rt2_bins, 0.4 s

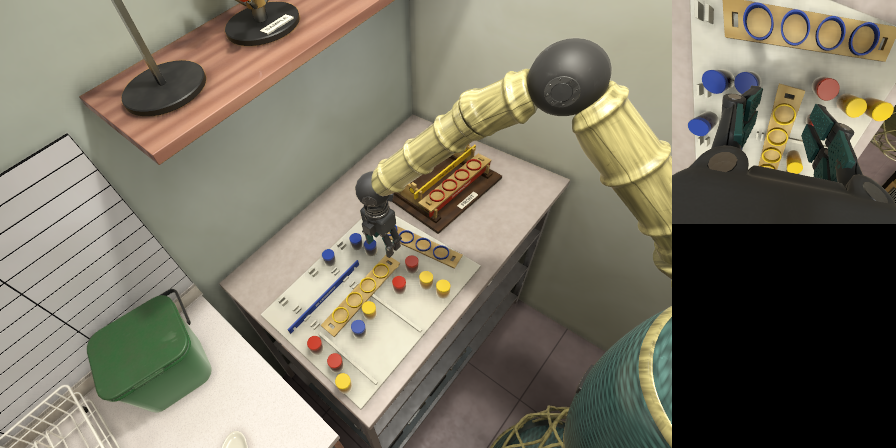R 770 -80 132, -1 -4 -100, -100 6 0, 64. Base. Camera 274 438 1123, 51 -38 -77, -74 -65 -16

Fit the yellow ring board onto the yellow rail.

0 123 196 112 125 128 131 109 128 128 128
